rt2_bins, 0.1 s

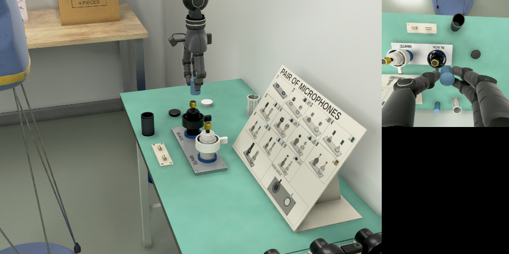R 659 -143 988, 1 1 -100, 12 99 1, 23, tips 0 -22 177, 15 23 178, -15 24 179. Base. Camera 137 -1417 1576, 32 82 -48, 93 -37 0

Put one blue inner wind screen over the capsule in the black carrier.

0 123 120 130 128 128 128 241 128 128 128 128 128 128 128 128 128 128 128 128
